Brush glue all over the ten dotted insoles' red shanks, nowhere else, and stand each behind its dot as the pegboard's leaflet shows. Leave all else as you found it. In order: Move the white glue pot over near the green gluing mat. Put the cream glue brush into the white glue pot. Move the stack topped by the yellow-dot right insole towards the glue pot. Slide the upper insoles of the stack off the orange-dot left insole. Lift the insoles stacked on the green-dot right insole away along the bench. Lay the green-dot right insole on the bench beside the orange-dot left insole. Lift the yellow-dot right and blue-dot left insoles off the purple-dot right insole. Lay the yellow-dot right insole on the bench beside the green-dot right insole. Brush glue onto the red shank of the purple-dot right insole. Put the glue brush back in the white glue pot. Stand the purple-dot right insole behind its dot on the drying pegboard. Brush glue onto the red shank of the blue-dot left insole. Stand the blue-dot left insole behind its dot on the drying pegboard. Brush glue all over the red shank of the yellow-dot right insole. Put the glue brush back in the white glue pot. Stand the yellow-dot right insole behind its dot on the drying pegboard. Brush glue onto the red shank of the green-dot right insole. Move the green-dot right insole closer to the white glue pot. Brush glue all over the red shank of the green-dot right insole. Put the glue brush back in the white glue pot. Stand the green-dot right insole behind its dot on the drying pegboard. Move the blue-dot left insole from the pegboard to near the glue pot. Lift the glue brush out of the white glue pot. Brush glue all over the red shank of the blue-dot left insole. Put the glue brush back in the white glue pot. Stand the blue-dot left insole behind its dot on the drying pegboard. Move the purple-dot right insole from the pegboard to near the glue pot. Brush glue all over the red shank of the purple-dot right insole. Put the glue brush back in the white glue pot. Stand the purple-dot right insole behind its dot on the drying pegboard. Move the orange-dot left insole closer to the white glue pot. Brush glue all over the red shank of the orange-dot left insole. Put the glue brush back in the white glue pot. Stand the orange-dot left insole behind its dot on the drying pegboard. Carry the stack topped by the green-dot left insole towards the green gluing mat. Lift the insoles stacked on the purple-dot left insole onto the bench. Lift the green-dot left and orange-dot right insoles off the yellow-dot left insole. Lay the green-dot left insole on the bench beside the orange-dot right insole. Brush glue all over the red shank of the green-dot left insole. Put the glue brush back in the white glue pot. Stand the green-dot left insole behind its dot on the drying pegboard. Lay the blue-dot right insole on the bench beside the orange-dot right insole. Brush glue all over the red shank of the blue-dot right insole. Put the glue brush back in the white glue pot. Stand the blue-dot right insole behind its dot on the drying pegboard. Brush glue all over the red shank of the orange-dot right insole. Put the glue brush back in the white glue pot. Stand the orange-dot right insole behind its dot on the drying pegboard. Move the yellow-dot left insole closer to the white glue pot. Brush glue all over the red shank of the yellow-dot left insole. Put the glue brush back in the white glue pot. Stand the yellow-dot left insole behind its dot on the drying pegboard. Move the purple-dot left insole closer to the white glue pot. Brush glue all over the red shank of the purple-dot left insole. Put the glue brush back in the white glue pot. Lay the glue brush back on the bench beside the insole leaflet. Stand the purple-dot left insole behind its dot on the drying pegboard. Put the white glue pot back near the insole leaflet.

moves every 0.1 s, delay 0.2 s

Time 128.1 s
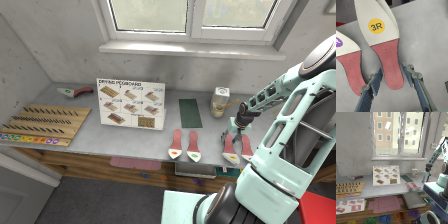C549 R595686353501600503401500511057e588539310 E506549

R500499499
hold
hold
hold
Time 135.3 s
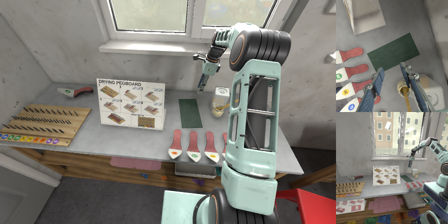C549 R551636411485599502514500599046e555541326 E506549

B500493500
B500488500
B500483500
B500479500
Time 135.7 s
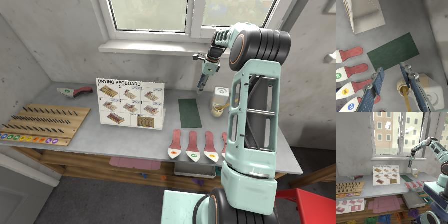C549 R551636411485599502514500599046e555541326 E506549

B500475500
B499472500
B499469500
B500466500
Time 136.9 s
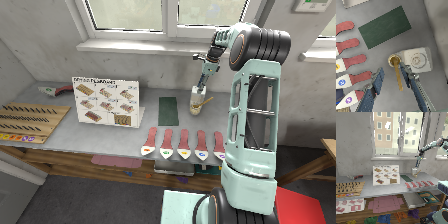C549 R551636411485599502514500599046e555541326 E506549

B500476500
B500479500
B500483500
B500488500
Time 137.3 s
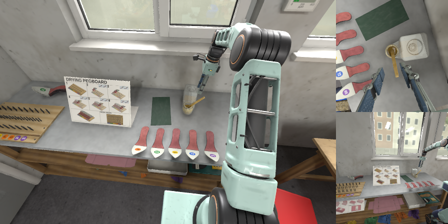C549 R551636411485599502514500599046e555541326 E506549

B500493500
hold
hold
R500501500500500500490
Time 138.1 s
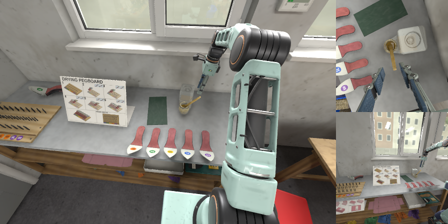C549 R551636411485599502514500599044e555541326 E506549

R504524501498504500500
R500521500
R497519501
R497519501
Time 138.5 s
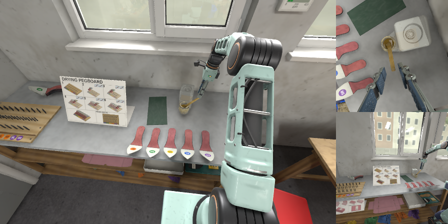C549 R553647412484599499521504598036e556547330 E506549

R497516500
R498513500
R499507500
hold
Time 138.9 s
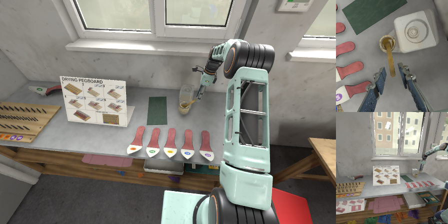C549 R552655412484599499521504598036e556550332 E506549

hold
R500500500500500500473
hold
hold
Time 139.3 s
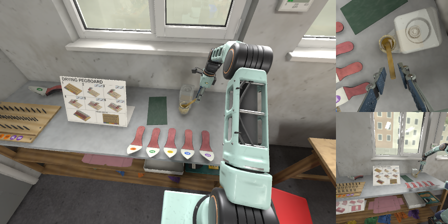C549 R552657412484599499521504598036e555551332 E506549

hold
hold
hold
hold
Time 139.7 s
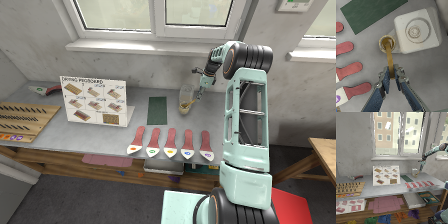C549 R552657412484599499521504598013e555551332 E506549

R500500500500500500496
hold
hold
hold
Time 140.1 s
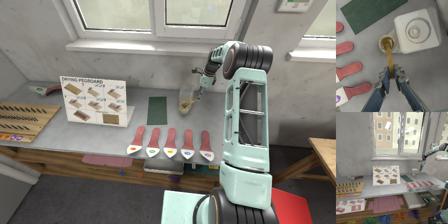C549 R552657412484599499521504598013e555551332 E506549

hold
R496496500500500497500
R493491500500499493500
R490487501500498490500
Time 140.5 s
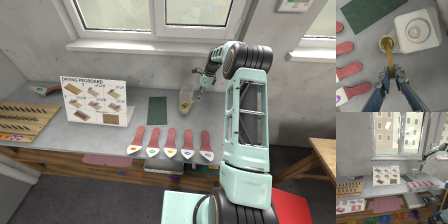C549 R552657412484599499521504598013e555551332 E506549

R490486501499498489500
R489486502499498489500
R490486501499498489500
R491484501499499490500
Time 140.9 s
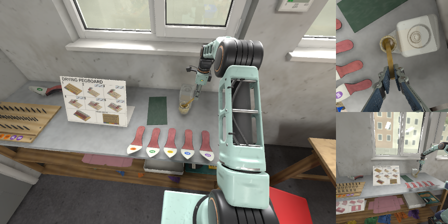C549 R548652412497600499519502598013e547548331 E506549

R492482501499499490500
R494479501499499491500
R495477500498500492500
R496479500498500494500
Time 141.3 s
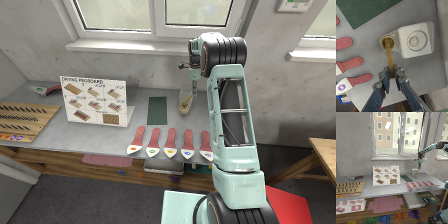C549 R544645412513599498517500599013e537547331 E506549

R497486500499500495500
R499492500
R499496501500500499500
R499497501500500499500
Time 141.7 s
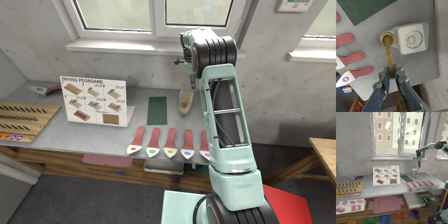C549 R542636412523597496517500599013e532547330 E506549

R498498500
R498497500499500499500
R499497500
R499498500500500499500
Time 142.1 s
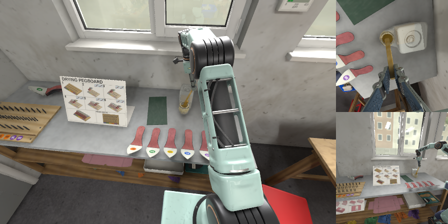C549 R542635413525597496517500599013e531547330 E506549

R499498500
R499497500
R499497501500500499500
R499497500
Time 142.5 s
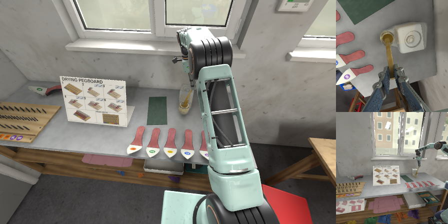C549 R541634413526596496517500599013e530547330 E506549

R499497500
R499497500500500499500
R499497500499500499500
R498497500
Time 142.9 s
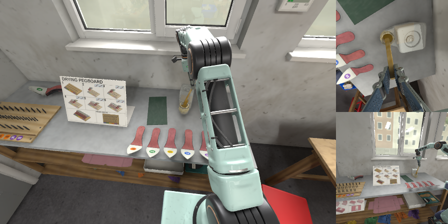C549 R541632413527596496517500599013e530547330 E506549

R498497501500500499500
hold
R499497500500500499500
R499497500
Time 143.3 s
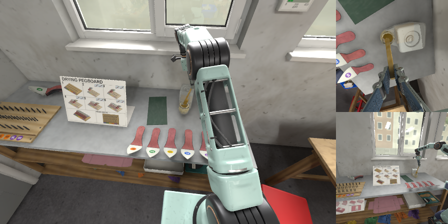C549 R540631413528596495517500599013e529548330 E506549

R498497500500500499500
R499497500
R499497501
R499497501
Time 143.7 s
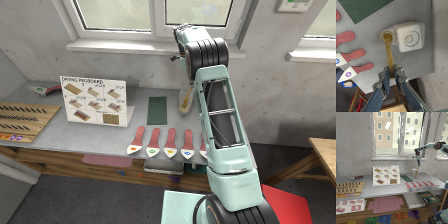C549 R540630413529595495517500599013e528548330 E506549

R499497499499500499500
R501493497500500500500
R505490494500500503500
R515497484501500510500
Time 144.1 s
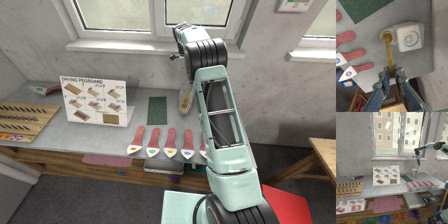C549 R539629413530595495517500599013e528548330 E506549

R525509474502499516500
R529515470502499518500
R527516470502499519500
R526518470501499518500
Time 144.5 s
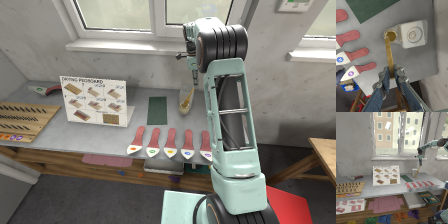C549 R544627408521598496516501599013e536537323 E506549

R529520469501499518500
R529521470502499518500
R528522470502499518500e547500486
R528524470502499518500e548505488
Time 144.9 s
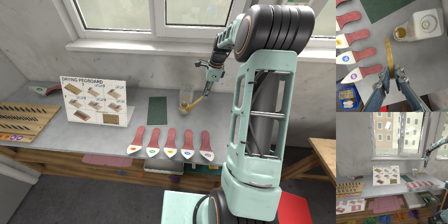C549 R558636393490600499514502599013e553529315 E506549

R528525470502499518500
R528527470502499518500
R528529469503499519500
R529529469503499518500
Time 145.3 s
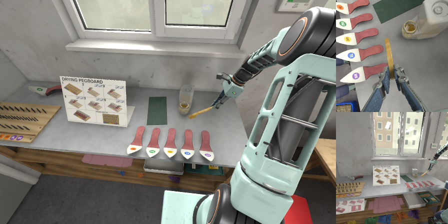C549 R570646380464593502512503599013e573530311 E506549

R528530470503500518500
R528532470502500518500
R528533470503499517500
R526533471503499516500
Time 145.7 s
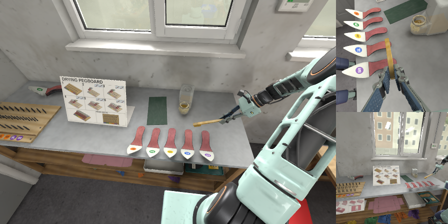C549 R581657369442581505511502599013e595543307 E506549

R524532473502500515500
R519526479502500511500
R512517487502500507500
R505509494
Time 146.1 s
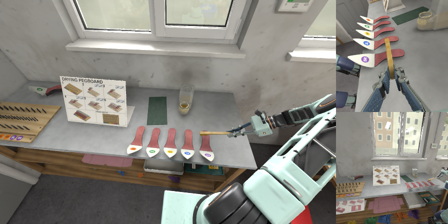C549 R595673355421561507510501600013e614566303 E506549

hold
R500500500499500500500
hold
hold
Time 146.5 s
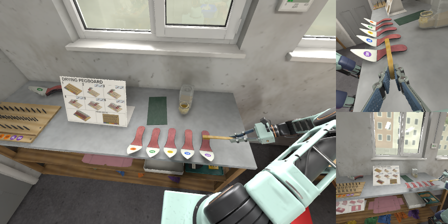C549 R598678351417555509510499600013e617574301 E506549

R496503494504500500500
R492506486507500499500
R489510476511501499500
R486512471514501499500
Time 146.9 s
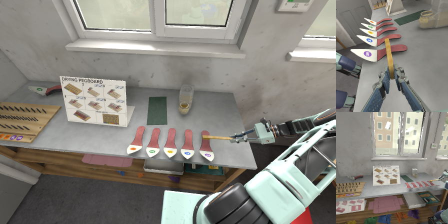C549 R598678351417555508510500600013e618574300 E506549

R487510475512500499500
R491508482508500499500
R496510491504500499500
R499511497
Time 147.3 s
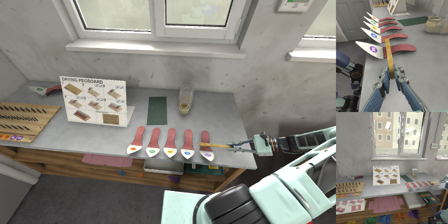C549 R592683340418553520511480597013e623570290 E506549

R501508499
R503503500500500498500
R509501498e502501496
R517500497
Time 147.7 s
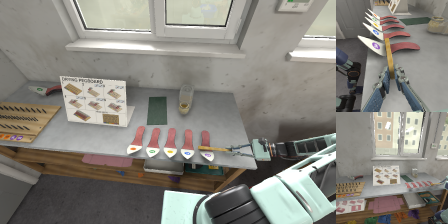C549 R591687337418553522511476597013e624572287 E506549

R520500497
R520500498499500500500
R522500497499500499500
R522500497
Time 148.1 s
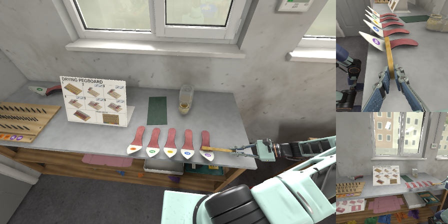C549 R598687336419555522510476596013e625573286 E506549

R503499500
R481498503500500501500
R465499505
R462500506
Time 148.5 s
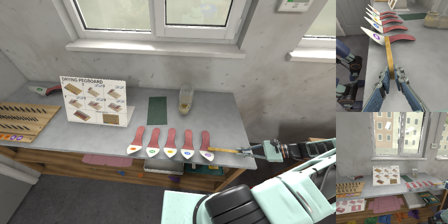C549 R604687336420555522510477597013e625575286 E506549

R477501503
R498501500500500499500
R512500498
R518500497
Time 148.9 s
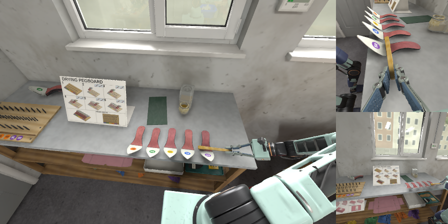C549 R591687337419555522510477597013e624571287 E506549

R520500497500501499500
R520500498
R522500497
R522500497
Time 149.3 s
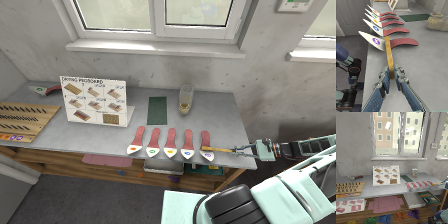C549 R597687336420556522511477597013e624572286 E506549

R504499499
R482498503
R465499506500500500500
R461501505
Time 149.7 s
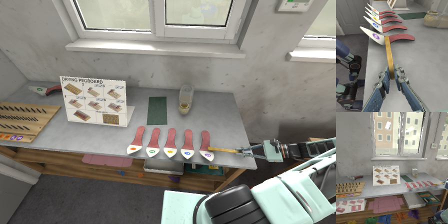C549 R604687336420556523511476597013e625574286 E506549

R477501503
R498501500500500499500
R512500498e503503495
R519500497
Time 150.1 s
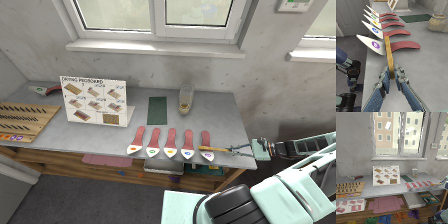C549 R591687337421556522511477597013e624569287 E506549

R520500497
R519500497
R522500497500500499500
R523500497
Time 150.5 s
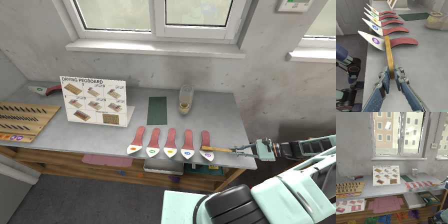C549 R597687337421557523511476597013e624571286 E506549

R504499499
R481498503
R465499506500500500500
R461500505
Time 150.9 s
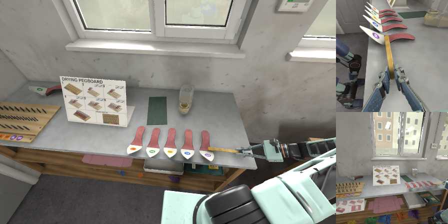C549 R604687336421557523510476597013e625573285 E506549

R477501503
R498501500500500499500
R512501498
R518500497
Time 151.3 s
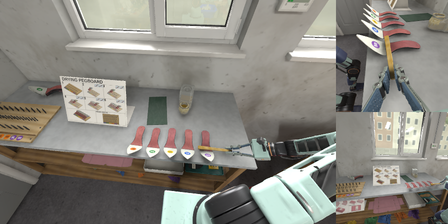C549 R591687337422558523511476597013e623568287 E506549

R520500497
R520500497
R522500497500500499500
R522500497
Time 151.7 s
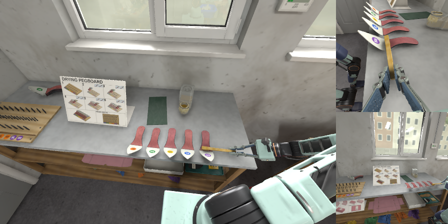C549 R597687336422558523510476597013e624570286 E506549

R504499500
R482498503500500501500
R465499505
R461501505
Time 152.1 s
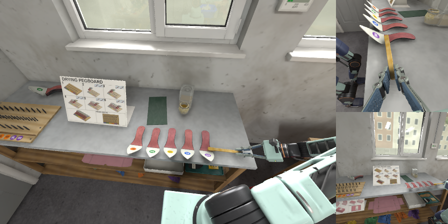C549 R604687336422559523510476597013e624572286 E506549

R477501503
R498501500500500499500
R513501498
R519500497
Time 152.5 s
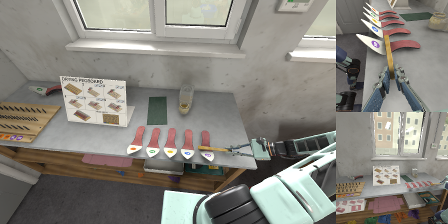C549 R591687337422559523510476597013e623568287 E506549

R519500497500501499500
R519500497
R521499497
R521500498
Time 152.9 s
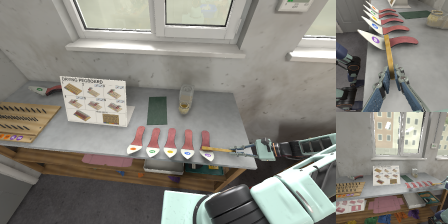C549 R597687336423560523510476597013e624569286 E506549

R512500499
hold
R500500500
hold
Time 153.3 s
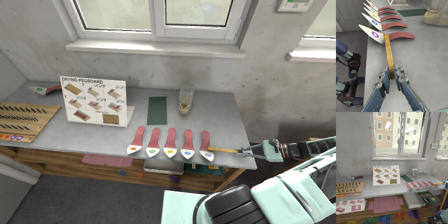C549 R605687336423560523511476596013e624571286 E506549

R498500500
R489499501e499495498
R479498503e498492499
R468499505e496490503
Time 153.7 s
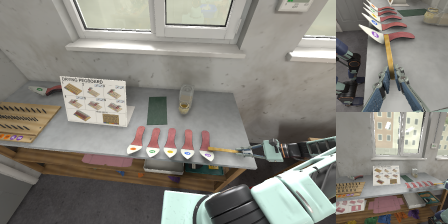C549 R605687336423560523511476596013e625571286 E506549

R463500505e495490505
R478501503e497494503
R498501500
R513501498500500500500
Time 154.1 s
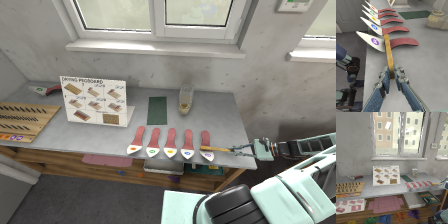C549 R594687337423560523511476596013e623567286 E506549

R518500497
R520500497500500499500
R520500497
R523500497
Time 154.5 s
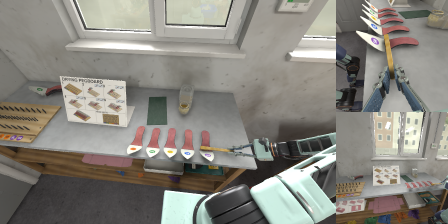C549 R595687337424560523511476597013e623568286 E506549

R522500497499500499500
R504499499
R481498503500500500500
R464498506
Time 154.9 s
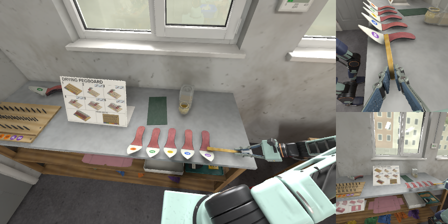C549 R604687336424561523510476597013e624570285 E506549

R461500505
R476502503
R498502500
R513501498500500500500
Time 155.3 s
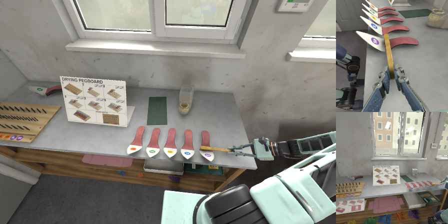C549 R592687337425562523510477597013e622565287 E506549

R519500497
R520499497500500499500
R520500497
R522500497
